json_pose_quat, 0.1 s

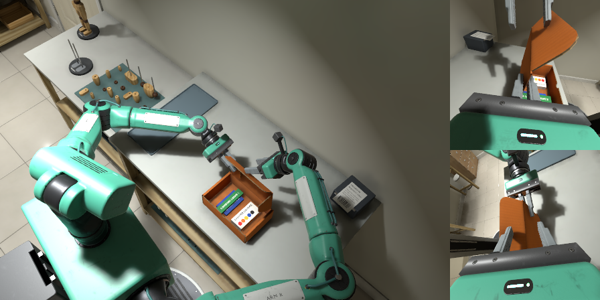R 592 39 255, -28 67 -69, 96 14 -25, 55. L 572 115 167, 11 -93 -35, -99 -11 -1, 9. Base. Camera 88 -427 1380, 35 43 -83, 78 -62 0
{"right": {"position": [0.592, 0.039, 0.255], "rotation": [0.360, -0.636, -0.664, -0.160], "gripper": 0.055}, "left": {"position": [0.572, 0.115, 0.167], "rotation": [0.378, 0.612, -0.548, 0.428], "gripper": 0.009}, "base": [0.000, 0.000, 0.000]}

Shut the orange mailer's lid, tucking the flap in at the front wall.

{"right": {"position": [0.582, 0.037, 0.230], "rotation": [0.384, -0.641, -0.652, -0.126], "gripper": 0.051}, "left": {"position": [0.575, 0.117, 0.168], "rotation": [0.378, 0.617, -0.540, 0.428], "gripper": 0.000}}
